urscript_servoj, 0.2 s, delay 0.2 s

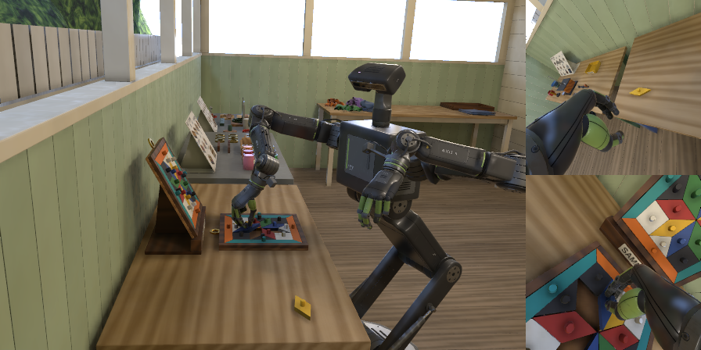R joints 104 30 -119 109 65 -68 96, 481 -111 47, -16 -2 -99, 97 -16 -16, 5, tips 15 36 124, 24 53 125, 6 58 125, -10 43 56, -22 42 51. L joints 57 102 -36 135 79 -80 58, 348 393 224, 0 -1 -100, -94 -34 0, 31, tips 15 -24 124, 24 -70 125, 6 -70 125, -10 -40 66, -21 -39 59. Torso joints 359. Base. Camera 1117 1304 666, -42 -86 -27, -90 43 3
servoj([1.8113, 0.5160, -2.0706, 1.8961, 1.1276, -1.1891, 1.6688]) # right
rq_move(242) # right
set_thumb([0.015, 0.036, 0.124]) # right
set_index([0.024, 0.053, 0.125]) # right
set_middle([0.006, 0.058, 0.125]) # right
set_ring([-0.010, 0.043, 0.056]) # right
set_little([-0.022, 0.042, 0.051]) # right
servoj([0.9921, 1.7735, -0.6236, 2.3505, 1.3750, -1.3990, 1.0133]) # left
rq_move(174) # left
set_thumb([0.015, -0.024, 0.124]) # left
set_index([0.024, -0.070, 0.125]) # left
set_middle([0.006, -0.070, 0.125]) # left
set_ring([-0.010, -0.040, 0.066]) # left
set_little([-0.021, -0.039, 0.059]) # left
set_torso([0.359])
set_base([0.000, 0.000, 0.0000])

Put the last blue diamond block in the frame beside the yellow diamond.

servoj([1.7880, 0.5237, -2.1162, 2.0020, 0.8954, -1.2149, 1.8633]) # right
rq_move(255) # right
set_thumb([0.016, 0.042, 0.122]) # right
set_index([0.023, 0.049, 0.124]) # right
set_middle([0.006, 0.054, 0.122]) # right
set_little([-0.021, 0.042, 0.051]) # right
servoj([0.9902, 1.7775, -0.6312, 2.3522, 1.3708, -1.3898, 1.0149]) # left
rq_move(173) # left
set_torso([0.361])
set_base([0.000, 0.000, 0.0004])
